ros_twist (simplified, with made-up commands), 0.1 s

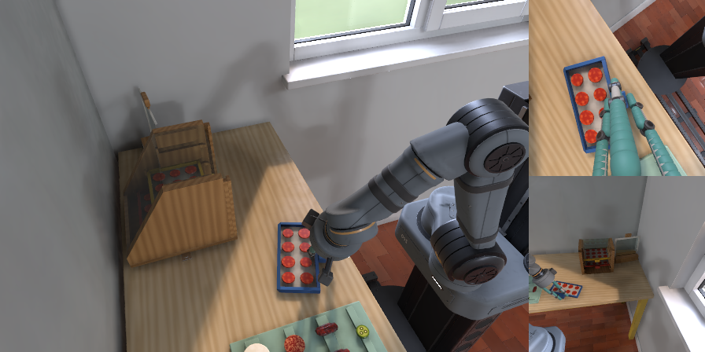R 367 -64 25, -10 -45 -89, -98 -11 16, 39. Base. Camera 648 413 768, -21 -71 -68, -95 30 -2

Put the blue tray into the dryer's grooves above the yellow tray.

twist: {linear: {x: 0.001, y: -0.006, z: 0.049}, angular: {x: 0.00, y: 0.00, z: 0.00}}
gripper: {position: 0.001}
cmd_vel: {linear: {x: 0.000, y: 0.000}, angular: {z: 0.00}}
